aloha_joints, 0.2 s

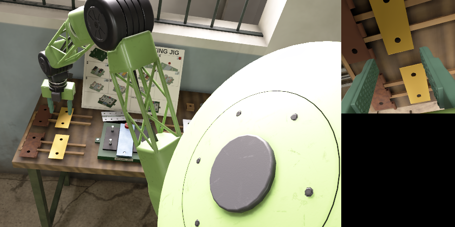R joints -5 30 109 0 41 43, 779 59 81, 0 1 -100, -62 -78 0, 58. Torso joints 539. Base. Camera -124 412 1003, 50 -54 -68, -62 -77 15
[-0.081, 0.527, 1.907, 0.008, 0.709, 0.745, 0.56, 0.539, 0.000, 0.000, 0.000]

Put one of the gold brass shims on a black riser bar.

[-0.071, 0.546, 1.896, 0.008, 0.701, 0.735, 0.61, 0.539, 0.000, 0.000, 0.000]
